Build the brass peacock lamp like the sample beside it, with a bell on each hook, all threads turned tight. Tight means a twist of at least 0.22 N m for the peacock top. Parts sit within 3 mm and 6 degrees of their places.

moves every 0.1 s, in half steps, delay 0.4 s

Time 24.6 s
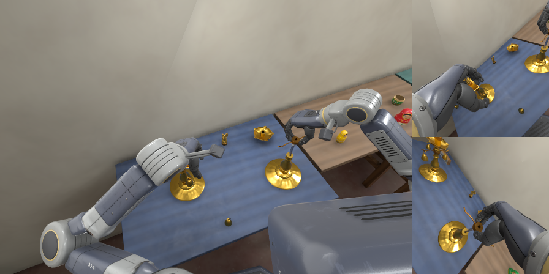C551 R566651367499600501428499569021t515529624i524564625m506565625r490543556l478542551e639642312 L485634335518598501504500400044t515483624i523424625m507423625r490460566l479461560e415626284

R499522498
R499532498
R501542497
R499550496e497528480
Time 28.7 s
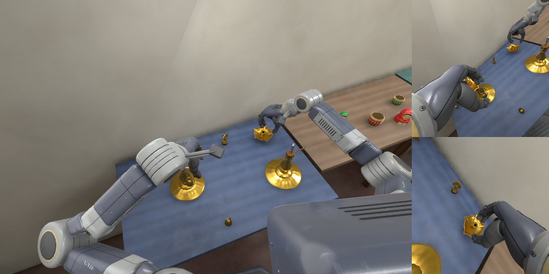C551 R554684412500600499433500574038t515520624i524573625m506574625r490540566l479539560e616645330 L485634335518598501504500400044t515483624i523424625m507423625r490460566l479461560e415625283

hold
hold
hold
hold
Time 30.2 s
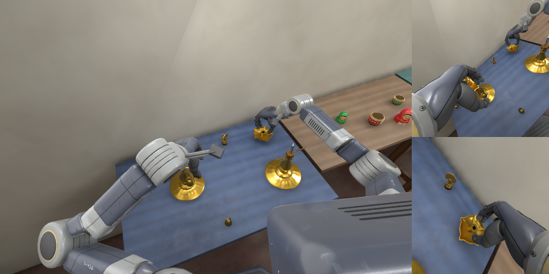C551 R553693416500600500433500575038t515520624i524573625m506574625r490540566l479539560e611648331 L485634335518598501504500400044t515483624i523424625m507423625r490460566l479461560e415625283

hold
Rt500504500i500496500m500496500
Rt500505500i500495500m500495500
Rt500505500m500495500
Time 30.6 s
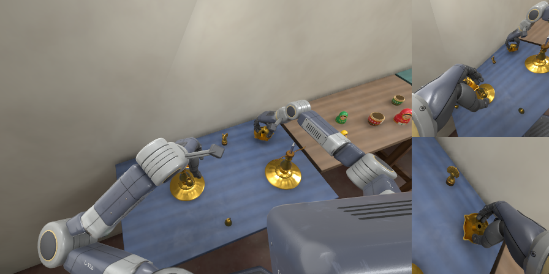C551 R553697416500600500433500574038t515520624i524573625m506574625r490540566l479539560e610649331 L485634335518598501504500400044t515483624i523424625m507423625r490460566l479461560e415625283

Rt500505500i500495500m500495500
Rt500504500i500495500m500495500
Rt500504500i500495500m500495500
Rt500504500i500495500m500495500
Rt500504500i500495500m500495500
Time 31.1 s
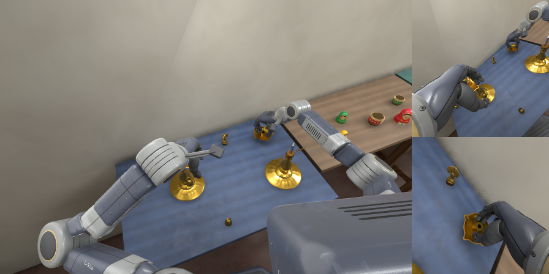C551 R553697416500600500433500575027t515526624i524568625m506568625r490540566l479539560e610649331 L485634335518598501504500400044t515483624i523424625m507423625r490460566l479461560e415625283

Rt500504500i499500500m500499500
R501500497t501508498i499497499m500496498r500500499l500500499
R501500497t501516494i498493497m500493496r500500497l500500498
Rt502522492i498488496m500489495l501500497
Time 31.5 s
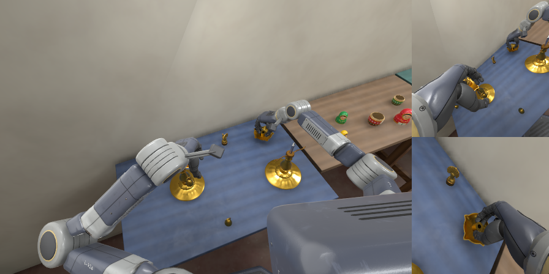C551 R553697416500600500433500575018t515530625i524563626m506563626r490540566l479539560e610649331 L485634335518598501504500400044t515483624i523424625m507423625r490460566l479461560e415625283

R499496498r500500497
R501480497m499489495r500500497l501501497
R501460496r500500497
R504434482500498500500r500500497l500500498e522476503
R507414466500494500500m500489496r500500497l500500498e534472499
R513402453500492500500e540472492
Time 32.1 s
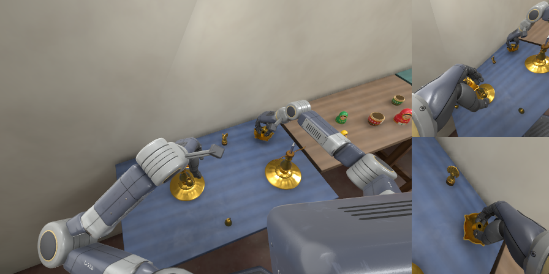C551 R553697416500600500433500574016t515531624i523562625m507562625r490540563l479539557e610649331 L485634335518598501504500400044t515483624i523424625m507423625r490460566l479461560e415625283

R516398442500492500500r500501497l500501498e541474490
R519400434500492500500e542476485
R518404430500492500500e541474484
R518408426498492501500t502522492r499501499l500501499e539472484
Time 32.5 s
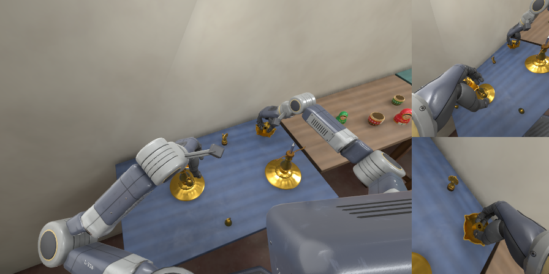C551 R554683412500600500431500573015t515531624i523561625m506562625r490540559l479540554e617644330 L485634335518598501504500400044t515483624i523424625m507423625r490460566l479461560e415625283

R520414419498492501500e540476480
R523418414498490501500e537478479
R524426411498490501500m499489495r500502499l500501499e538482474
R523442414498492501500e533488474
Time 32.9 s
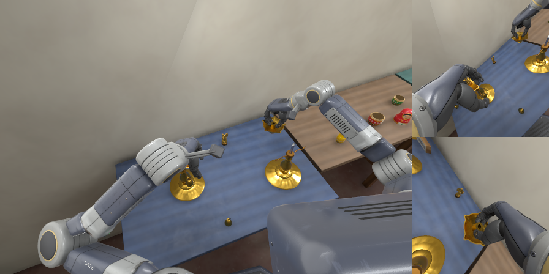C551 R558662398500600501427499569016t515531624i523561625m507562625r491541557l479540552e627639326 L485634335518598501504500400044t515483624i523424625m507423625r490460566l479461560e415625283

R520458419500494500500e529494473
R515476435498496501500
R512490456
R505498477498498501500
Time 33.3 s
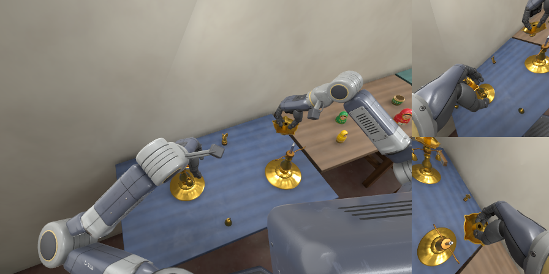C551 R564645377500600500423499563015t515531624i523561625m506562625r490543556l478542551e635635320 L485634335518598501504500400044t515483624i523424625m507423625r490460566l479461560e415625283

hold
hold
R499496498
hold
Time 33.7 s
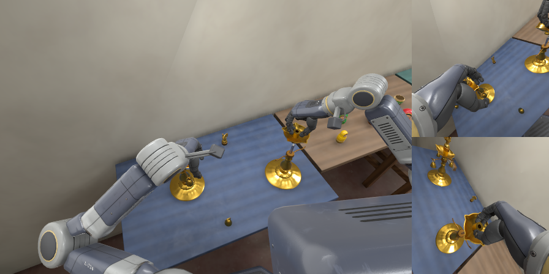C551 R566642367499600500421500562015t515531624i523562625m506562625r490543556l478542551e639637316 L485634335518598501504500400044t515483624i523424625m507423625r490460566l479461560e415625283

hold
R499502498504502501500t501521493
R499506496506502500500
R501512496
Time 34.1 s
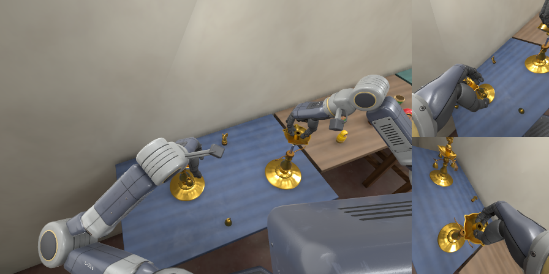C551 R566642367499600500421500561015t515531624i523562625m506562625r490543556l478542551e638636316 L485634335518598501504500400044t515483624i523424625m507423625r490460566l479461560e415625283

R501514496
R499516498
R499518498
R499524498
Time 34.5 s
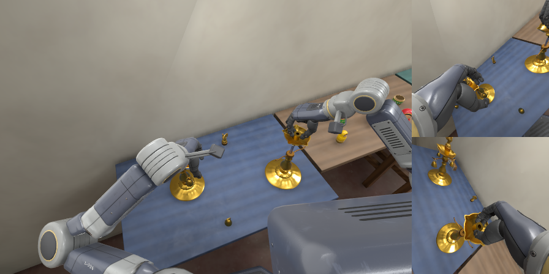C551 R566645367499600502422498562015t515531624i523561625m506562625r490543556l478542551e639638315 L485634335518598501504500400044t515483624i523424625m507423625r490460566l479461560e415625283

R501530497
R501536497e498524484
R499538498502500499500e500524481
R499532496e497520486
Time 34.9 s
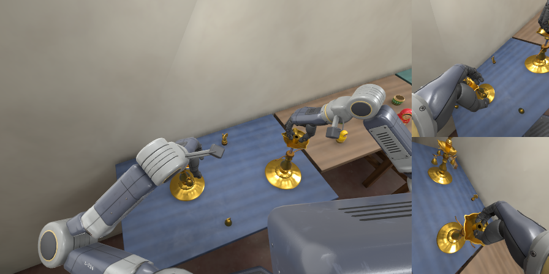C551 R566649367499600502422498562015t515531624i523561625m506562625r490543556l478542551e638642313 L485634335518598501504500400044t515483624i523424625m507423625r490460566l479461560e415625283

R499520496e499514490
R499508498e501506496
hold
hold
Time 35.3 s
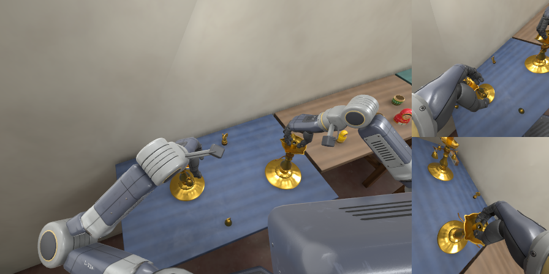C551 R566657367500600503422498562015t515531624i523561625m506562625r490543556l478542551e638647309 L485634335518598501504500400044t515483624i523424625m507423625r490460566l479461560e415625283

hold
R501498497t501511497i500495499m500494498
Rt500501500i500499500m500499500
Rt500499500i500502500m500502500
Rt500498500i499503500m500503500
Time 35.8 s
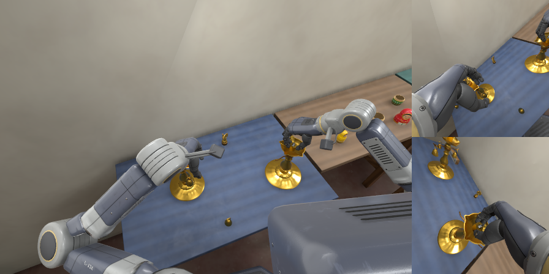C551 R566659367500600503422498562016t515531624i524561625m506562626r490543556l478542551e638648308 L485634335518598501504500400044t515483624i523424625m507423625r490460566l479461560e415625283

R499500498t500497500i500504500m500504500
Rt500492500i500508500m500508500r500499502l500499501
Rt500486500i500514500m500514500r500497503l501497503
Rm500512499r500498506l500499504
Ri500508500r500499504l500499503
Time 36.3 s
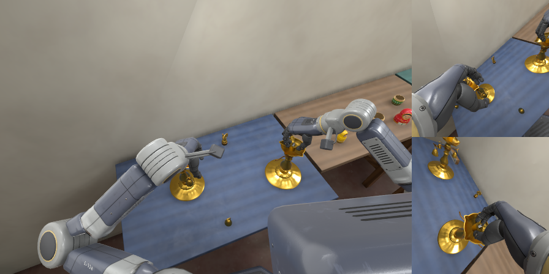C551 R566659367500600503422498562022t514528624i523565625m506565626r490543556l478542551e638648308 L485634335518598501504500400044t515483624i523424625m507423625r490460566l479461560e415625283

Rt501496500l501499506
Rt501496500r500500502
Rt501496500r500500502
Rt500495500i500502500r500500502
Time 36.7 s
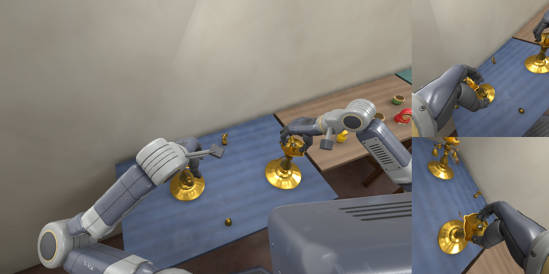C551 R566659367500600503422498562046t514517624i523578625m506579625r490540561l478540555e638648308 L485634335518598501504500400044t515483624i523424625m507423625r490460566l479461560e415625283

Rr500500502
R501488497t500495500r500500502
R501470497t500495500i501503500r500500502
R484452491500506500500t500498500i500501500
R455444480498518501500t500501500i500499500
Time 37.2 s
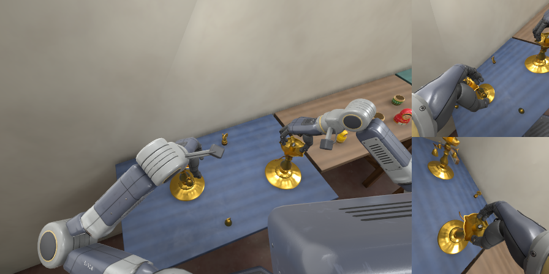C551 R566659367500600503422498562047t515516624i523578625m506579625r490540564l479539559e638648308 L485634335518598501504500400044t515483624i523424625m507423625r490460566l479461560e415625283

R423458485496530501500t500502500e470450566
R396488507496542499500e445450585
R389518533494548500500
R393536552494550502500t500501500
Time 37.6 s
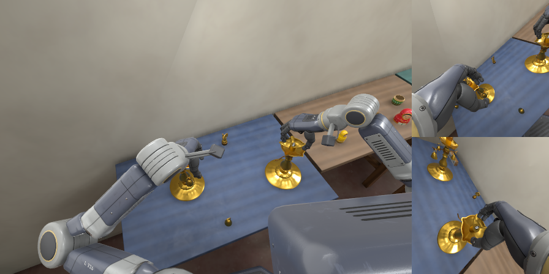C551 R564652366500600502424498565053t515512624i524580625m506579625r490540566l479539559e637642314 L486634335518598501504500400044t515483624i523424625m507423625r490460566l479461560e415625283

R406548565495552504500
R414556570495552504500
R423562576497550503500e403502538
R430566580497550503500e404500529
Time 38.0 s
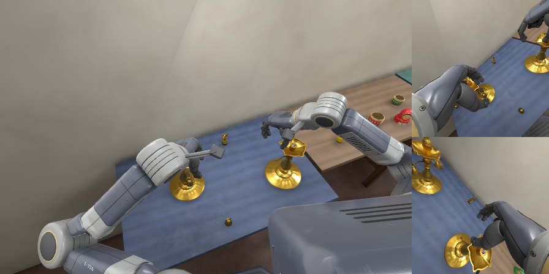C551 R542651370500600498448502585051t515513624i524579625m506579625r490540566l479539559e621634332 L485634335518598501504500400044t515483624i523424625m507423625r490460566l479461560e415625283

R441570584498550505500
R446572587498550505500
R455570582498548505500
R465564574498544505500
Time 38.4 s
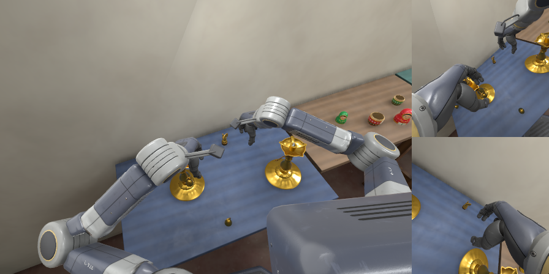C551 R523663386497600495483505598050t515514624i524579625m506579625r490540566l479539559e599634341 L485634335518598501504500400044t515483624i523424625m507423625r490460566l479461560e415625283

R476554559499532504500
R486538543501518502500
R495524527501510502500
hold
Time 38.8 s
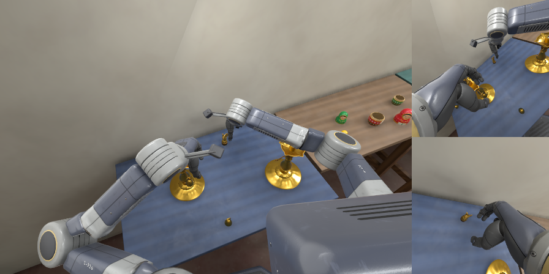C551 R511678404491599494518508598050t515514624i524579625m506579625r490540566l479539559e577635342 L485634335518598501504500400044t515483624i523424625m507423625r490460566l479461560e415625283

hold
hold
hold
hold
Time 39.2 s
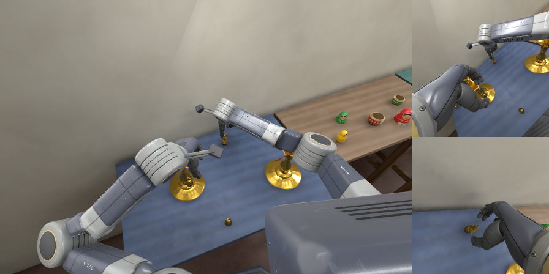C551 R507685412489599494531509595050t515514624i524579625m506579625r490540566l479539559e568634341 L485634335518598501504500400044t515483624i523424625m507423625r490460566l479461560e415625283

R504500499
hold
hold
hold
R502516499
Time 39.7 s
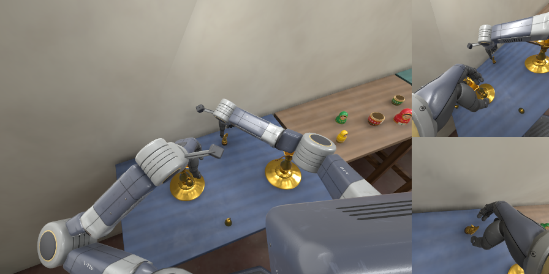C551 R508686412489599495531508595050t515514624i524579625m506579625r490540566l479539559e569634341 L485634335518598501504500400044t515483624i523424625m507423625r490460566l479461560e415625283

R502534499
R501550497e492514494
R501558497e490516491
R502556499e487518488
R502546499e486516490
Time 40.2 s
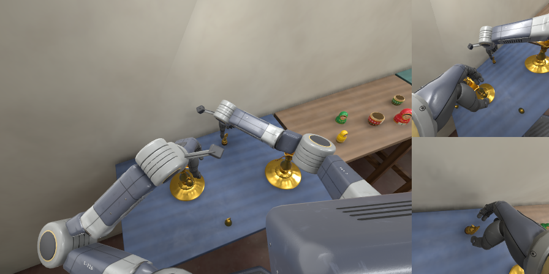C551 R508689412489599495531509595050t515514624i524579625m506579625r490540566l479539559e568636341 L485634335518598501504500400044t515483624i523424625m507423625r490460566l479461560e415625283

R501536497e488510491
R501526497
R503514497
R503504497
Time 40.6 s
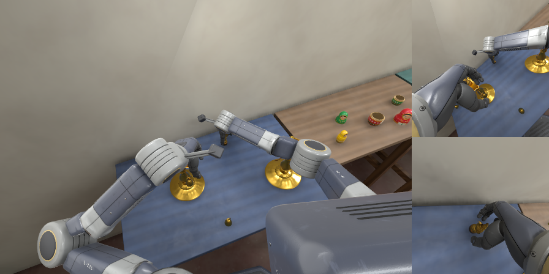C551 R508701412489599494531509595050t515514624i524579625m506579625r490540566l479539559e566640339 L485634335518598501504500400044t515483624i523424625m507423625r490460566l479461560e415625283

hold
hold
Rt500508500i500492500m500492500
Rt500512500i500488500m500489500
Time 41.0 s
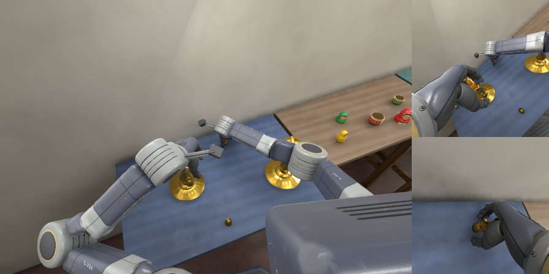C551 R507705412489599495531508595050t515514624i524579625m506579625r490540566l479539559e565641338 L485634335518598501504500400044t515483624i523424625m507423625r490460566l479461560e415625283

Rt500511500i500488500m500488500
Rt500510500i500489500m500489500
Rt500508500i500494500m500496500
Rt500503500i500498500m500495500
Rt500504499i499497499m500498499
Rt501514495i499491497m500493497r500500498l500501498
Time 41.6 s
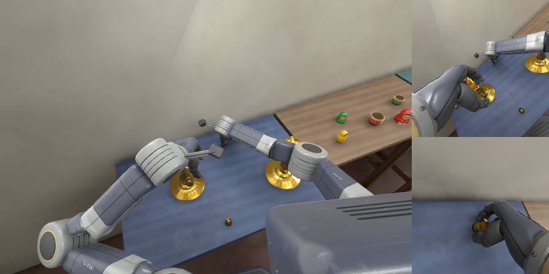C551 R508705412489599495531508595025t515526624i524566626m506566625r490540566l479539559e565641338 L485634335518598501504500400044t515483624i523424625m507423625r490460566l479461560e415625283

Rt503525491i498486495m500489495r500500497l500500497
Rt503526490i498486495m500489495
R503488497t503526491i497485495m499487495r500500497l501500497
R504468494500498500500r500500497
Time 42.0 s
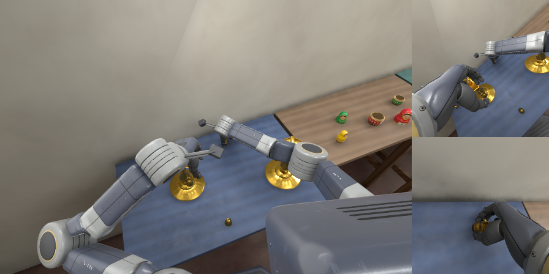C551 R508705412489599495531508595021t515528624i524564626m506564625r490540565l479539559e565641338 L485634335518598501504500400044t515483624i523424625m507423625r490460566l479461560e415625283

R507452485501490502500l501501498
R517448464501476502500i498485495r500500497l500500498
R526448448500462500500
R532444440500452500500r500501497l500500498
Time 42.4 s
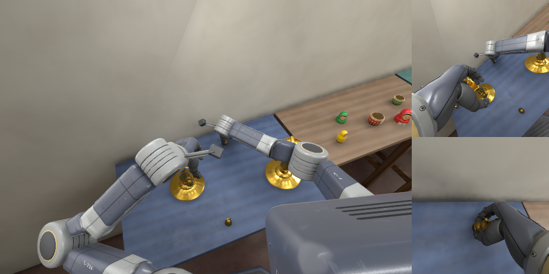C551 R508703412489599495530509595019t515530624i524563625m505563625r490540561l479539555e566640339 L485634335518598501504500400044t515483624i523424625m507423625r490460566l479461560e415625283

R534442439500444500500e594502497
R538440438499440498500e590496492
R539438437497440499500r499501499l500501499e583492488
R540438439498440501500e577492484
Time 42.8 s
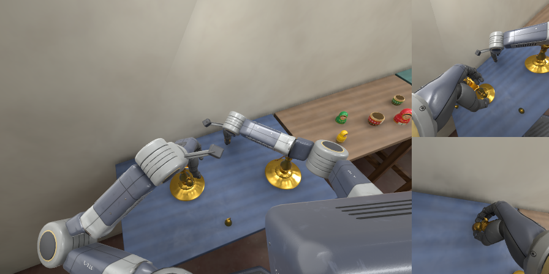C551 R512691403490599493505508600018t515530624i524562625m505563625r490540558l479539553e585642340 L485634335518598501504500400044t515483624i523424625m507423625r490460566l479461560e415625283

R543438442500438500500e570490482
R546438444500438500500r500501499l500501499e564486482
R548438445498440501500
R551440446498440501500
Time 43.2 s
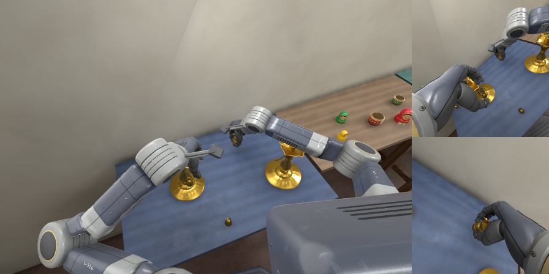C551 R521679389495599490462508592018t515530624i524562625m505563625r490542557l479541552e604641337 L485634335518598501504500400044t515483624i523424625m507423625r490460566l479461560e415625283

R554440449498440501500
R557440452500440500500
R561442455500438500500
R566444458498438501500e528476490
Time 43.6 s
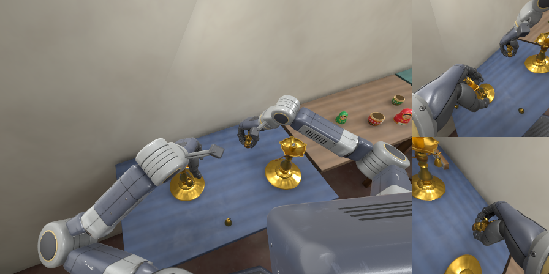C551 R532666378500599489426508567018t515530624i524562625m505563625r490542556l478541551e617639333 L485634335518598501504500400044t515483624i523424625m507423625r490460566l479461560e415625283

R570450465497440499500
R574458474498442501500
R569472486498448501500
R561488498498456501500
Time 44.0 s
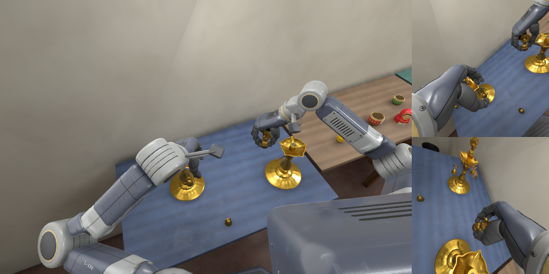C551 R547653367506599491403508522018t515530624i524562625m505563625r490542556l478541551e625636329 L485634335518598501504500400044t515483624i523424625m507423625r490460566l479461560e415625283

R551500507500468500500e508482499
R541510515500480500500e514474497
R525510512499490498500e510478499
R510504505e503488501
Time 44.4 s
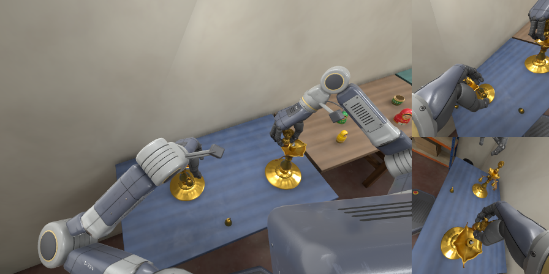C551 R560649365509599493401508489018t515530624i524562625m505563625r490542556l478541551e628633328 L485634335518598501504500400044t515483624i523424625m507423625r490460566l479461560e415625283

hold
hold
hold
hold
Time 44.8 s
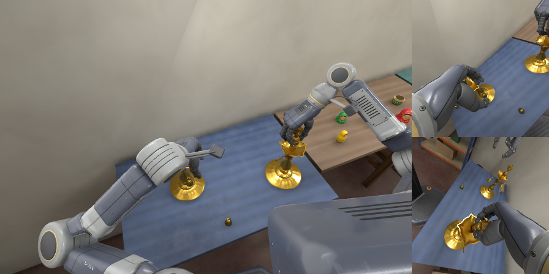C551 R566651368510599494402509480018t515530624i524562625m505563625r490542556l478541551e630629327 L485634335518598501504500400044t515483624i523424625m507423625r490460566l479461560e415625283

hold
R497496497t502525491m501486494r500501500
hold
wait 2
R501500497504498505500
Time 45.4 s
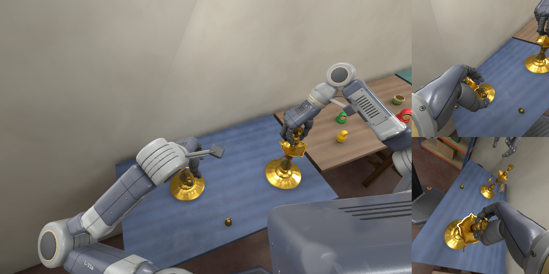C551 R566651368510599494402509480018t515530624i524562625m505563625r490543556l478541551e630629327 L485634335518598501504500400044t515483624i523424625m507423625r490460566l479461560e415625283

R503502497505498509500t502524491m499487494
R502506495505500507500
R501510496502500506500
R499512498
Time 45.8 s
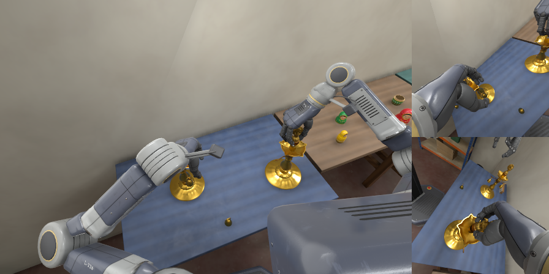C551 R566650368509599495402507479018t515529624i525562625m507563625r490543556l478541551e630630327 L485634335518598501504500400044t515483624i523424625m507423625r490460566l479461560e415625283

R499512498
hold
hold
Rt504525491
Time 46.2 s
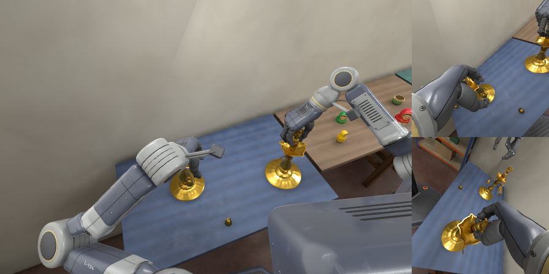C551 R566653368504600496402504479018t515529624i525562625m506563625r490543556l478541551e631633325 L485634335518598501504500400044t515483624i523424625m507423625r490460566l479461560e415625283

hold
R499500498500502500500
R499500498500514500500
R499498498500530500500
R501500497500552500500e525510470
R501500497500572500500
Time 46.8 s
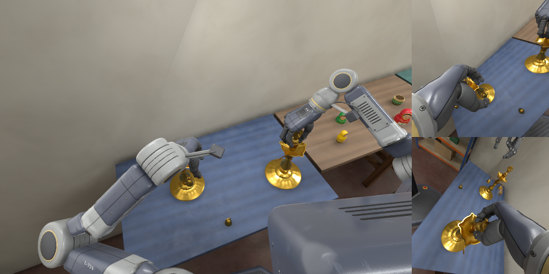C551 R566654368504600496402504481018t515529624i525562625m506563625r490543556l478541551e632634324 L485634335518598501504500400044t515483624i523424625m507423625r490460566l479461560e415625283

R501500497500590500500
R501500497500604500500e532502459
R501500497500608500500
R501500496500606500500e507498491
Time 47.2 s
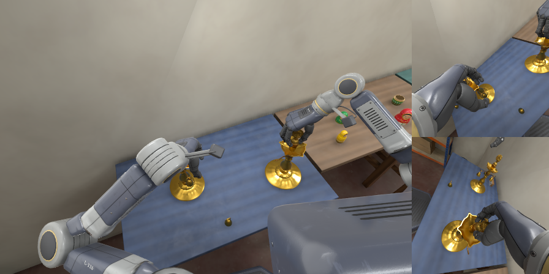C551 R566654368503600495401504516018t515529624i525562625m506563625r490543556l478541551e636636318 L485634335518598501504500400044t515483624i523424625m507423625r490460566l479461560e415625283

R501500496500606500500
R501500496500608500500t505525491m499486494
R501500496499610498500
R501500496497610499500e445470572
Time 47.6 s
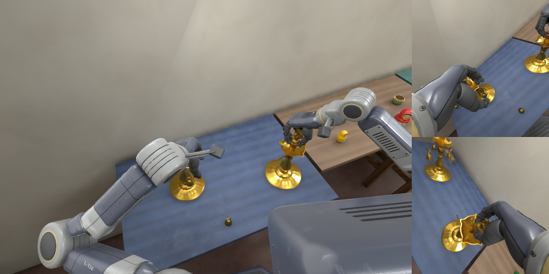C551 R566654368498600494442504581018t514530624i525562625m506564625r490543556l478541551e641636312 L485634335518598501504500400044t515483624i523424625m507423625r490460566l479461560e415625283

R501500496497608499500e437452575
R498500494499604498500e440422570
R498500494499604498500e445382560
R498500494497606499500e439356545
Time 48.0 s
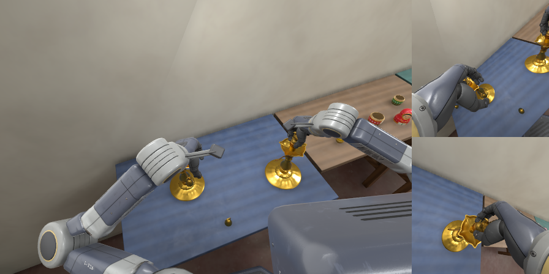C551 R566654368494600497519505598018t515530624i525562625m506563625r490543556l478541551e634631323 L485634335518598501504500400044t515483624i523424625m507423625r490460566l479461560e415625283

R501500496497598499500e438372528
R499500496499584498500e440408517
R499498496500558500500e458448508
R501498496498526501500
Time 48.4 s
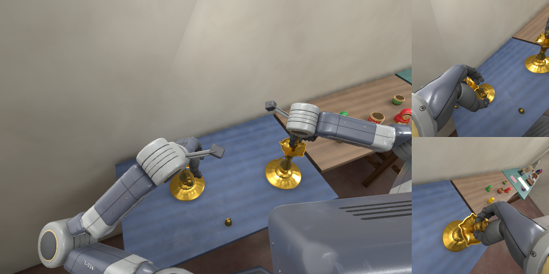C551 R566654368493600502582505556018t516530624i525562625m506563625r490543556l478541551e622608335 L486634335518598501504500400044t515483624i523424625m507423625r490460566l479461560e415625283

hold
hold
hold
R499500498500496500500t502513496i498493498m500493497e500496500
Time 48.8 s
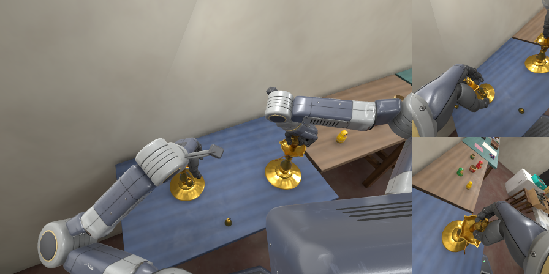C551 R566654368495600504599504516018t516530624i525562625m506563625r490543556l478541551e614595337 L485634335518598501504500400044t515483624i523424625m507423625r490460566l479461560e415625283

R499500498501488502500t499500500i500499500m500499500e502486495
R501500497501472504500t500498500i500501500m500502500
R501500497500450506500t499497500i500502500m500503500e538512482
R502502499498424507500t500497500i500503500m500504500e563534474
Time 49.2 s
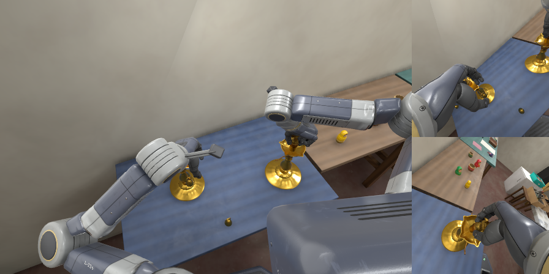C551 R566654368495600504598504517018t516529624i525562625m506563625r490543556l478541551e614595337 L485634335518598501504500400044t515483624i523424625m507423625r490460566l479461560e415625283

R502502499498402507500t499495500i500506500m500506500r500499502l500499501e581544459
R502500499498392507500t499497500i499506499r500500504l501497503
R502498499498390507500t499498500i499504499r500499504l501498505e585552434
R503498501498394505500i499501500
